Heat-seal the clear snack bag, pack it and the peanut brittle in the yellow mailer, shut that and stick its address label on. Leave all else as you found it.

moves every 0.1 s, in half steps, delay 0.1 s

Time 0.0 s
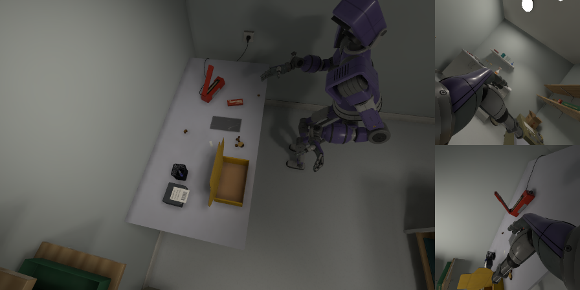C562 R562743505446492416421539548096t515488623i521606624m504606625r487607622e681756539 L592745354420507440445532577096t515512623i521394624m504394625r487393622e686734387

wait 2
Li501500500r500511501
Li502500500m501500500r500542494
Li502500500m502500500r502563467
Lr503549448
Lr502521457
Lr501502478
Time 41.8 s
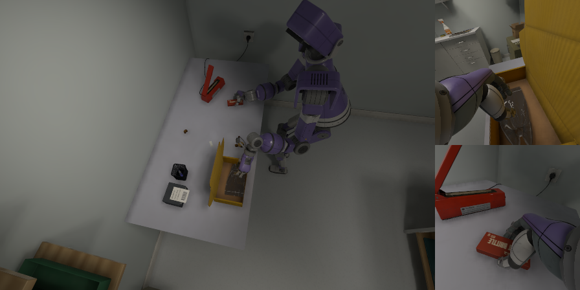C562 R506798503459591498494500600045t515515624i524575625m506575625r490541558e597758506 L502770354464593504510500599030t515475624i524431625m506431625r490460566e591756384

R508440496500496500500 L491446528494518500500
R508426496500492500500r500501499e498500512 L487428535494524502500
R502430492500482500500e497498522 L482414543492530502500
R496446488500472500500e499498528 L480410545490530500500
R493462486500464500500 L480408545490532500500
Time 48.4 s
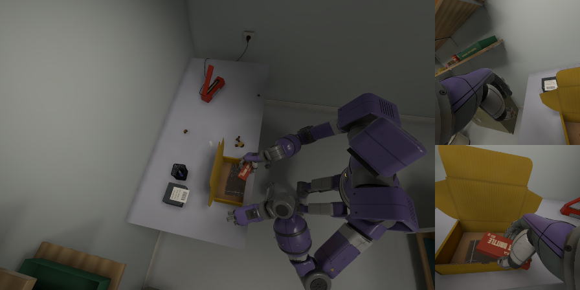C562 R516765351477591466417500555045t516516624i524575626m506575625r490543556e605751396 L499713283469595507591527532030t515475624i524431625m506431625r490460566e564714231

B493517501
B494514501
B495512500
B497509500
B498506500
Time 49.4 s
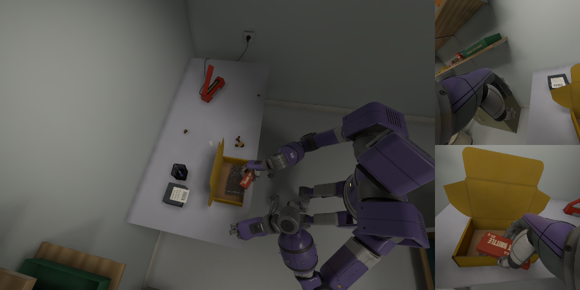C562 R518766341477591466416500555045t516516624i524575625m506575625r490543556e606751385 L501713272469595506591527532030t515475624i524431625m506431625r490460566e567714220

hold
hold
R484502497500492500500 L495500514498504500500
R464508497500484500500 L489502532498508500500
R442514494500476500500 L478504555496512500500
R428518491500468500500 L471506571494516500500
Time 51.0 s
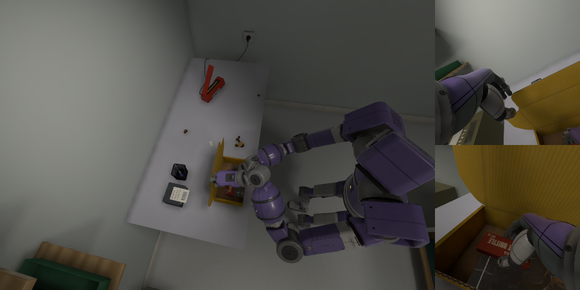C562 R493794337492591460402500520045t516516624i524575626m506575625r490543556e591743379 L480716325473596505596528490030t515475624i524431625m506431625r490460566e546711261

R500516500 L478504557498514502500
R500506500 L485502535498508502500
L493500518
hold
hold
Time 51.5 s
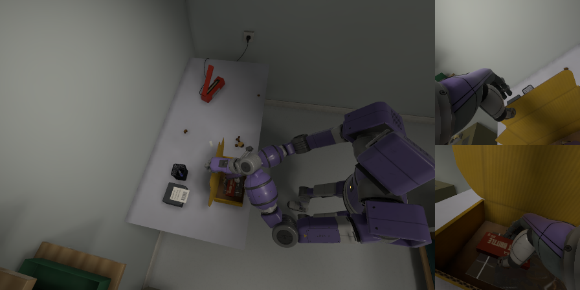C562 R493797337492591460402500520045t516516624i524575626m506575625r490543556e591743378 L476717336473596505594527481030t515475624i524431625m506431625r490460566e544709268

hold
Rt501511499i499494499m500494499
Rt500504500i500498500m500498500
Rt500499500i500501500m500501500
Ri500502500m500502500
Rt500499500i500502500m500502500
Rt500498500i500502500m500502500
Rt500495500i500506500m500505500r500499502
Rt500495500i500507500m500506500r500499505
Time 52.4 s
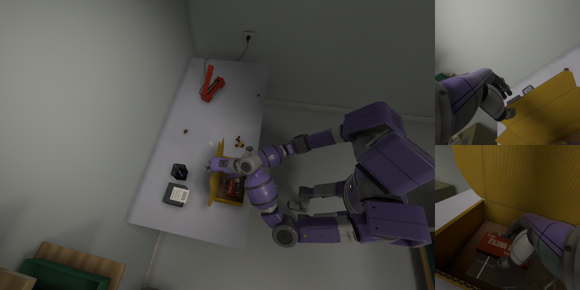C562 R493797337492591460402500521050t516513625i524578626m506578625r490543556e591743378 L476716336473596505594528481030t515475624i524431625m506431625r490460566e544709268

Rt500498500m500505500r500499505
Rr500499506
Rr500499505
Rt499500500r500499504
hold
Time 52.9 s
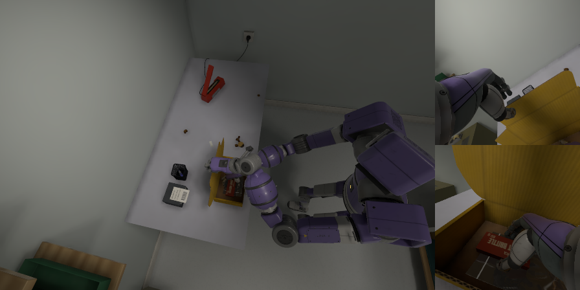C562 R493797337492591460402500521060t516509625i524585626m507584625r490541564e591743378 L476716336473596505594528481030t515475624i524431625m506431625r490460566e544709268

hold
R500498500
R500484500
R502466500e499496516
R502442500e499492524 L500500500
R504422502t500502500i499498500m500497500
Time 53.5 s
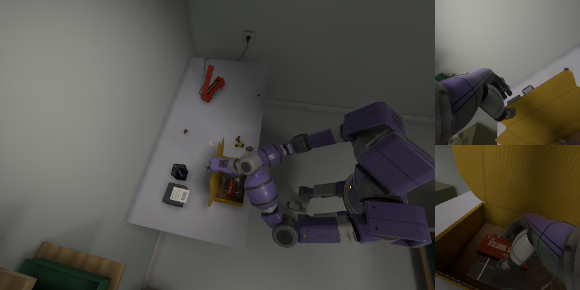C562 R493792337492591461402500521061t515509625i524585626m506584625r490540566e591743381 L476716336473596505594528481030t515475624i524431625m506431625r490460566e544709268

R507416516496506502500t500508500i499492500m500492500
R513420533492514504500t500511500i500489500m500489500
R516440551488522507500t500510500i500494500m500495500
R517456563484526509500t500503500i500495500m500496500
R519470571484528509500t500499500i500498500m500499500
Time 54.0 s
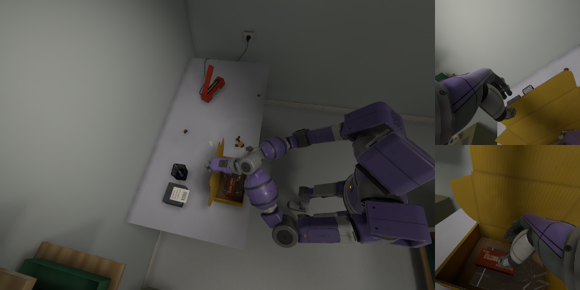C562 R496772346482588456406497533040t515520625i524575626m506575625r490540566e597744390 L476717336473596505594528481030t515475624i524431625m506431625r490460566e544709268

R519478569484528511500t500504499i500495499m500496499
R519488569484530511500t500502500i500499500m500499500
R519498569484530509500t500505499i500497499m500497499e551516518 L500502500t500498500i500503500m500503500
R519506569484530509500t500499500i500501500m500501500 L494514502i500502500m500501500
R517514567484528511500t500499500m500501500 L488528505500502500500t500493499i499504499m500504499r500500498
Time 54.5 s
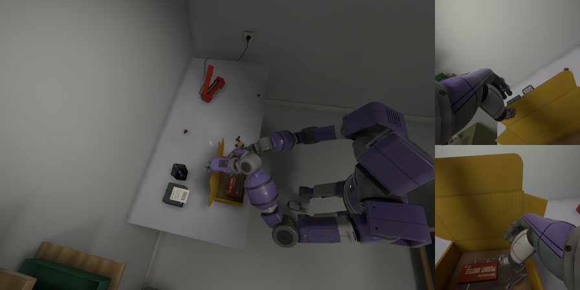C562 R499768362463579451417496555034t515522624i524571625m506572625r490540566e608748394 L476717336473596505594528481029t515475624i524431625m506432625r490460566e545709268

R517524569484530511500 L486542505t500497500i500505500m500504500r500501500
R517528567484530511500 L486548503t500497500m500505500r500500501e504514498
R516534555486526509500 L488544502i500504501m500504501r500500501
R512536541488520507500 L490532502t500498501i500505500m500505500
R505536518494512504500 L494518502t500497501i500506500m500505500
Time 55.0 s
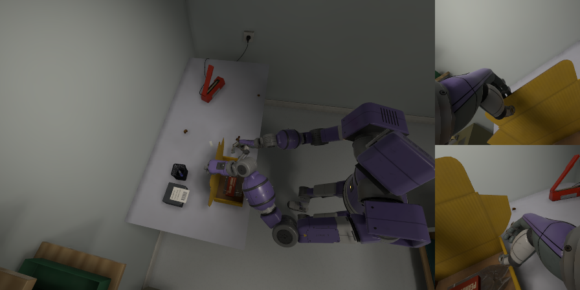C562 R503773380443567452434499575036t515521624i524572625m506573625r490540566e621754393 L473727337473596505594528480017t515470624i524438626m506438625r490460566e546713268

R500532500 Lt500496500i500507499m500506499
R498528494 L504502498502500508500t500495500i500506500m500505500
R500520494 L508500498505500518500t500495500i500506500m500505500
R502516496 L510502496507500528500t500495500m500505500
L512506496507500534500t500495500
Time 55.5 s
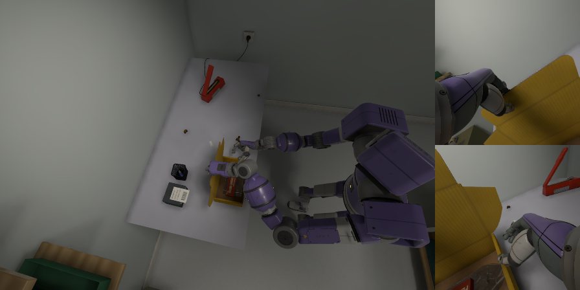C562 R504780382439564453438500579035t519522624i524572625m506573625r490540566e623755389 L473729337464593508591537481003t515464625i524447626m506446625r490460566e548718265

R498510498t495499500 L516508497507500536500t500494498i499504498m500502499
Rt493498500 L518510495509500536500t501486495i498509497m500504497r500500497
L516514495509500536500t502479491i497512495m499507495
Rt492498500 L516514495509498536500r500500497e531538477
Rt491498500 L516516495506498538500i496511495r500500497
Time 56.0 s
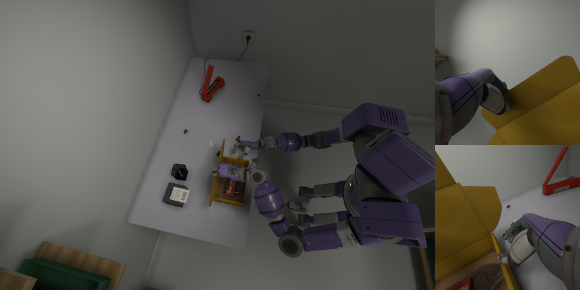C562 R504780382440564452438500579035t519522624i524572625m506573625r490540566e623755389 L476729336438578513576563484000t515463625i525448626m506449624r490460564e555727259

Rt490498501 L514518495506500540500
Rt490498501 L514522495508500540500r500500497
Rt489498500 L514526495508500538500
L514532495506500538500r500499497e534534497
Rt488497499 L514538495506500538500e528526501
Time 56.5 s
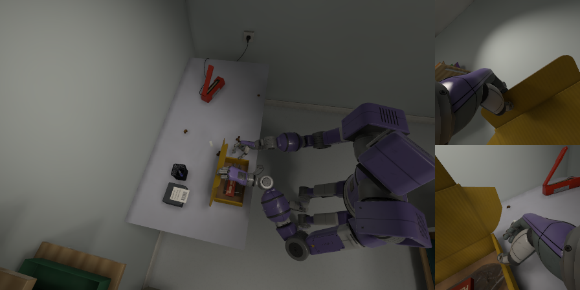C562 R504780382439564452438500579035t518522625i524572625m506573625r490540566e623755389 L481732335414548518547588491000t515461624i523448625m505447624r490460559e566739255

L512546495508498538500e524524509
Rt488497499 L508550496507498536500t502485494i497513495m500510495r500499498
Rt488497500 L502552498507500534500
R498514498502500498500t487496500 L498550498505500530500t501490496i498511496m500509496r500499499
L494542500503500520500t500496499i499503499m500503499r500500501
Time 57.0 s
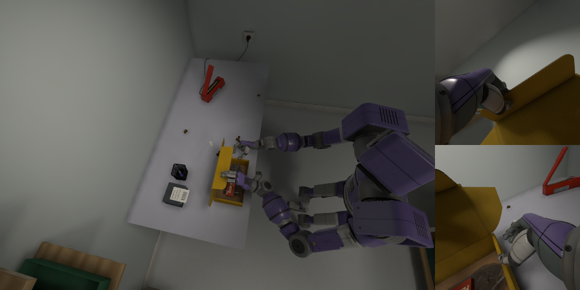C562 R504780382439564452438500579035t517522624i524572625m506573625r490540566e623755389 L485741334403515520515599497000t516459623i524447626m506446625r490458556e569743260

Rt487496499 L492534502502500508500t500499500i500499500m499499501r500501501
Rt487496499 L492532502t500499499i499498500m500498500r500501501
Rt487496499 L490530502t500500499i499499499m499498499
Rt487496499 L490528502t500502499i499500499m500499499
L488526502t500506500i499497499m499497499r500500501
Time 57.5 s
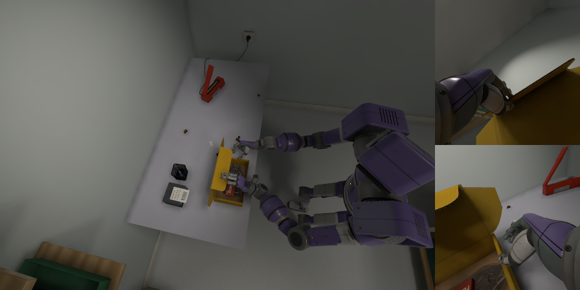C562 R503780381439563452438500579035t516522624i524572625m506573625r490540566e623755389 L484747335402508521508600499005t516461623i524441627m506441626r490459557e569744264

Rt486495499 L488526502t499514501i500490498m500492499r500501505
L488524502i499492497m500493498r500501506
L490518502t500506501i499495497m501496498r500501506
Lr500500504
Rt486495499 Li500503500m501504499
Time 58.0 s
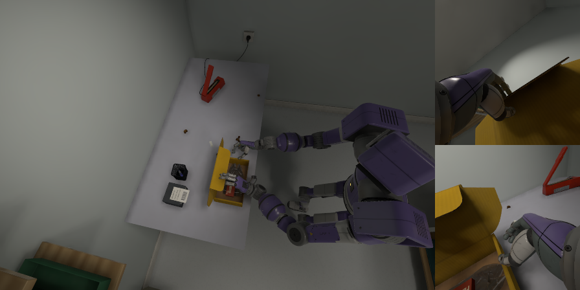C562 R503780382439563452438500579035t516522624i524572625m506573625r490540566e623755389 L482752335402508521508600499032t515474624i523427624m506427625r490460564e569744268

Li500504500m501506499
Li500505500m501507499
Rt486495499 Li500506500m500508499
Li500506500m500508499
Li500506500m499509499
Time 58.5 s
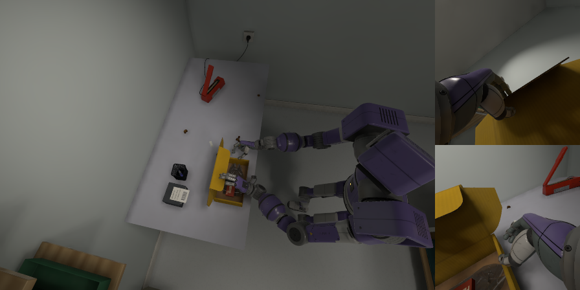C562 R503779381439563452438500579035t515522624i524572625m506573625r490540566e623755389 L482752335402508521508600499030t515473624i524429625m507428625r490460566e569744268

Li500506500
Lm499508498
Rt486494499 Lm500508497
Li500504499
hold
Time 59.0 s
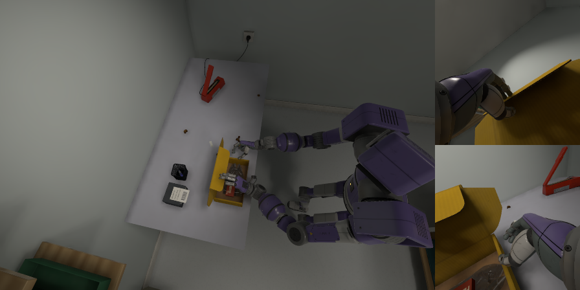C562 R503779381439563452438500579036t515522624i524572625m506573625r490540566e623755389 L482752335402508521508600499026t515473624i524433626m506432626r490460566e569744268

Rt485494499
Lt500501500i499502499
L504498496498500496500t500503500i499500499m499504498
L516486493496500490500i499499500m499504499
L532472489497498480500i500498500m500502499
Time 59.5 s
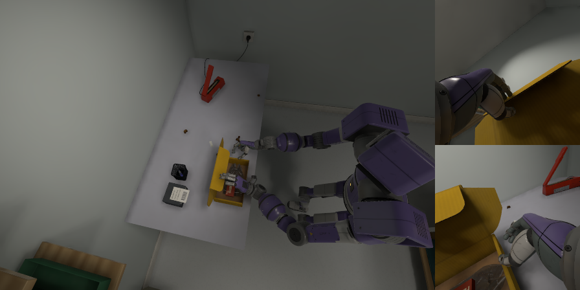C562 R503779382439563452438500579036t515521624i524572625m506573625r490540566e623755389 L483751335403510521510600498026t515475624i523434625m506433624r490460566e570744264

Rt486494499 L549458486495498472500
L557450482493500468500i500499500m500501499
L555448478493502466500i500499501e525498437
Rt487494499 L533454465499504464500m500499500e510486440
L504460450507506466500i500499500m500498501e499474438
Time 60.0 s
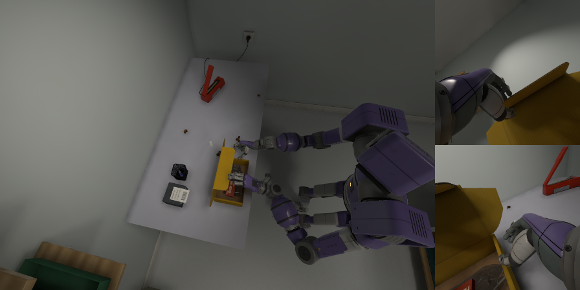C562 R503779382439563452438500579036t515521624i524572625m506573625r490540566e623755389 L497740330410538520537593493028t515476624i523431625m506434624r490460566e577745246

L481464437513508467500m500497501e491462432
Rt487493499i500502500m500501500 L469468435517508469500e487452431
R504508502t488492499m500502500 L464478440517510469500m500498501
R506492506t489493500i500500501m500500501 L462486444517510467500
R504474510t498498500i500501500m500500501 L462494452519508467500
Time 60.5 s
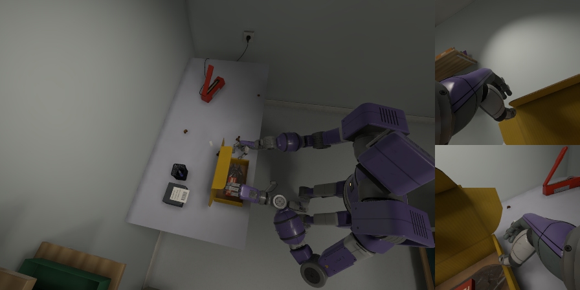C562 R503779382439563452438500579038t514520624i524573625m506574625r490540566e623755389 L493733316424557532561580500030t515476624i523431625m506431625r490460566e575735232

R501458514502498500500t504507500i500498500m500498500e497488532 L464500458519508469500
R493438526500492500500t507515498i500495499m500495498r500500497e488476552 L463506464517510469500
R487430535500486500500t505517497i499493499m500493498e479464565 L463510468517510467500
R480420541500482500500t501498500i500501500m500501500r500500501 L463512472517508467500
R478416545500480500500t501499501i500499500m500499501r500500502 L463516474517508469500
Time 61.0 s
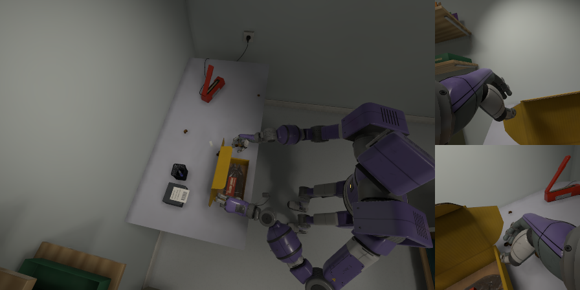C562 R502766387442564450434500576024t515530623i523569625m506569624r490540563e621750400 L484734306448570548582557505031t515476624i523431625m506430626r490460566e571723222

R478412547500480500500t500494502i501501501m500501501r500500503 L463518474517508469500
R478416545500480500500t500497501i500501500m500500501r500500501 L463520476517510467500
R469436535500476500500t500499500i500499500m499500500 L463520478517510467500
R457466518500470498500t500505499i500497499m500497499r500500499 L463520478519508467500
R454498500500470500500t500503500i500498500m500497500r501500500 L465520479517508469500
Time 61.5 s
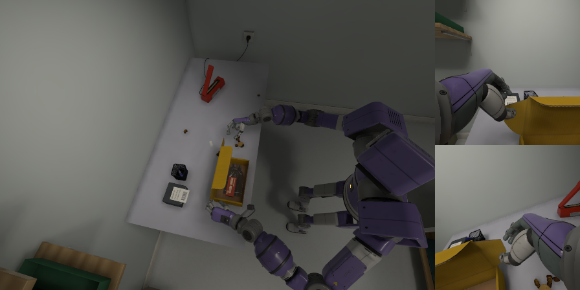C562 R495744399455565438419500559029t515525624i524569625m506569625r490540566e608732417 L474739299477572565596527505031t515476624i523431625m506430626r490460566e564709220

R455520486500472502500t500503500i500496500m500496500r500500501 L463518478515508471500
R459534474500478500500t500502501m500496501r500500501 L468522489515506473500t500497500i500503500m500503500e475502531
R465536469500486500500t500503500i500496500m500495500 L474532509515506477500t500496499i500501500m500503499
R477534467500492500500t500504500i500496500m500495500 L485542527511506482500t500499500m500502500
R483528471t500504500i500496500m500494500 L492542540t500496500i500504500m500505500
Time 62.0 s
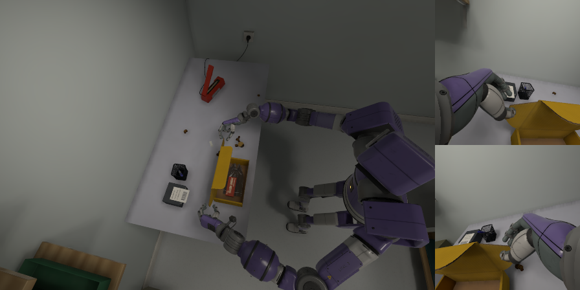C562 R485749394468564430409500542019t515530624i524564625m506563626r490540566e597729412 L466744297496566575600504502026t515474624i523432625m506433625r490460566e558708226

R491520480t500504500i500496500m500495500 L500538542
R496510490t500504500i500496500m500495500 L501530536i500504500m500505500
Rt500504500i500496500m500494500 L501524528t500497500i500505500m500505500
R500502500t500504500i500496500m500495500 Lt500497500m500505500
Rt499504500i500496500m500495500 L500504502t500497500i500505500m500505500
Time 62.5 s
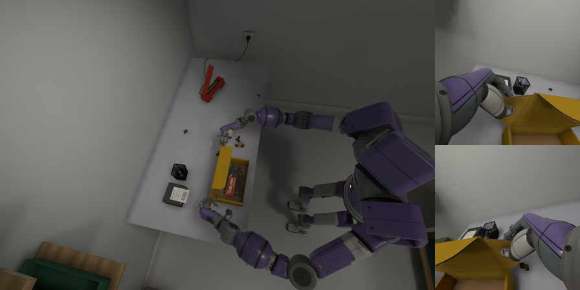C562 R483753389469564430409500540005t516536624i524557625m506554626r490540566e595731408 L465754307500564577600500500015t515469624i523438625m506440625r490460566e555713235

Rt499499500i500495500m500499499 Lt500497500i500505500m500505500
Ri500495500 Lt500496500i500505500m500505500
Rt500505498i500500499m500496498r500500499 Li500505500m500505500
Rt501511497i499499499m499493498r500500498 Lt499496500i500505500m500504500
Rt502516495i499497498m499491496r500500497 Lt500499500i500501500m500501499
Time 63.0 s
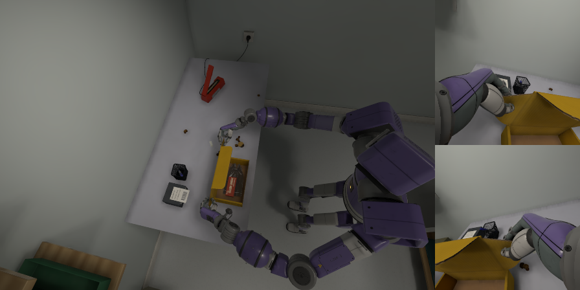C562 R483753389469564430409500540001t515536624i524552625m506553626r490540566e595731408 L465754307500564576600500500004t516465624i523445626m506447626r490460566e555713235

Rt502516495i499496498m499491495r500500497 Lt500494498i499502499m500503498r500500499
Rm499490495r500500497 Lt501489496i499504498m499506496r500500497
R502500500500508500500t501514495r500500497 L502500500500494500500t501487496i499505498m499508496
R506502498500516500500r500500497 L506500500500486500500t501489496i499504498r500500497
R510502496500522500500r500500497 L510502498500478500500t501488496i499504498m500509496r500500497
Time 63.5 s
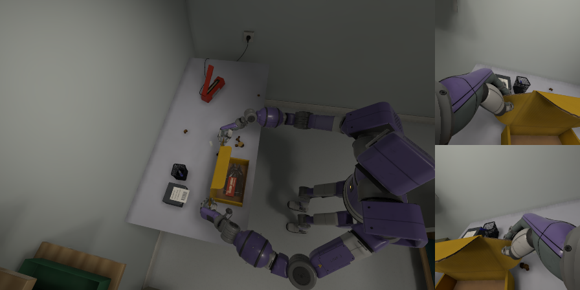C562 R483753389466564431410500544000t515539624i523552624m506553626r490540561e596732409 L465754307497564576600500503000t515462624i523449625m506447625r490460563e555712233

R510502494500526500500 L514502501500474498500
R510502494500530500500r500501497 L514502503500470498500r500499497
R512502493500532498500 L512502502500466500500
R512502491500534498500 L512500502500464500500
R512502491500536500500i499497499m500488493r500501499e514534463 L514500505502464500500t502489496m498510495r500499498
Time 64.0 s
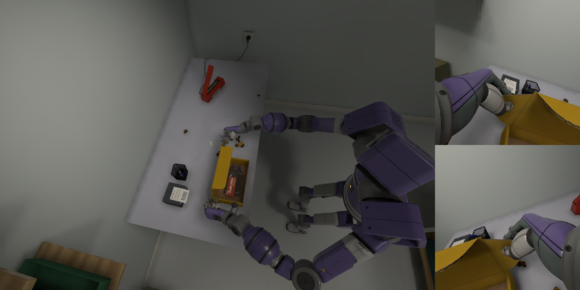C562 R485753389452565441423500563000t514539624i523552624m505554627r490541557e602738406 L468754306480565573596500526000t515462624i523449624m508447626r490459559e559716230

R512502489500536500500 L516500507502464500500
R513502485500536500500 L518500509500464500500m497512494r500499498
R513502481498536500500t503512496r500501499 L520500511500464500500
R513502479498536500500 L519500513502464500500
R513502475500534500500e494520444 L521502517502464500500t505490497r500499499
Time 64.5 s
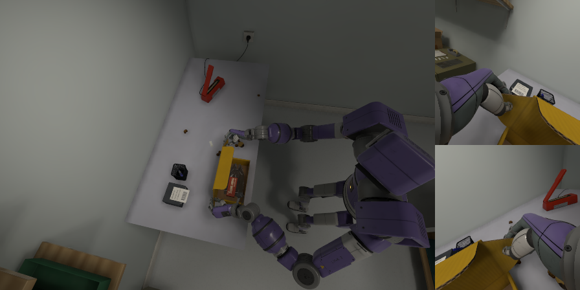C562 R488754387435564460448500585000t513540624i523552624m508556627r490542556e604747394 L471753307457565563583501556000t513461623i523449624m505445627r490458556e564726235

R511502466500534500500e490512452 L525502525502464498500
R510502456498536500500t504511496m497485492e482504455 L528502537502464498500t506490497m500514493
R504502444498536500500e472498451 L528504549500464500500
R512508444502530506500e485502465 L534510543502470506500i499505498m501510494
R534524455503518518500i499494498m501490496e529518487 L549524524505482516500i499506498m501507496
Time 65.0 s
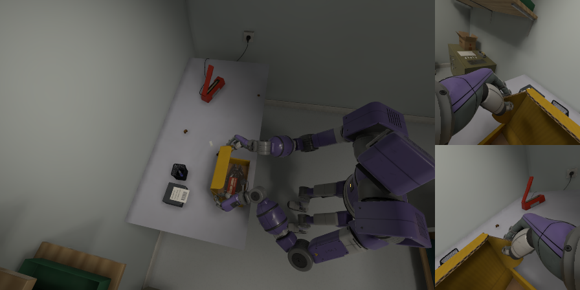C562 R491753378424563486481499598000t516539624i523554625m504551625r490543555e601750380 L477753313436563544557501582000t516462624i523447625m504450625r490457555e564736252

R551536470505506528500e566532501 L560538504507494526500t501488496m501505497
R555546478507500532500t499513495i498492497m501493496e580532503 L560548496507500532500
R547552484507498532500e576526503 L550554496507502532500t499488496i498509497
R541560488507498532500e566518501 L542560494509502532500e560538490
R534560489507496528500t497512496 L536560495507502528500e564542503
